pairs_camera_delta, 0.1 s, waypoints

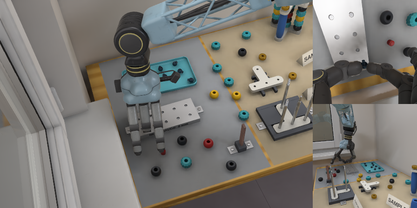R -28 51 1094, 9 77 64, 10 63 -77, 7, tips 0 -17 159, 30 95 176, 0 13 161, -30 94 177. Base. Camera 1715, -8 -62 -78

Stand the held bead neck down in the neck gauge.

position x=-17 y=+8 z=+13 rotation rx=+1.2 ry=-5.7 rz=-0.8 grip=-7 thumb thumb_x=+0 thumb_y=+8 thumb_z=-5 middle middle_x=+0 middle_y=-13 middle_z=-7 ring ring_x=+0 ring_y=+0 ring_z=+0 | base forward=+0 left=+0 turn_left=+0.0
